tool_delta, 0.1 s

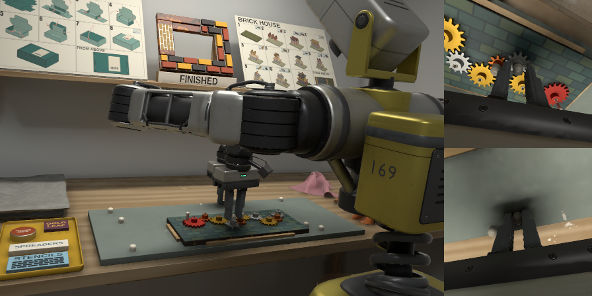R 39 373 1126, 0 100 0, -91 0 -41, 14. L 59 339 921, 0 100 0, -83 0 -56, 22. Base. Camera 404, 2 18 98, 100 -9 0

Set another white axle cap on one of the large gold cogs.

R500500500500500500486 L500500487500500500500 B500500500
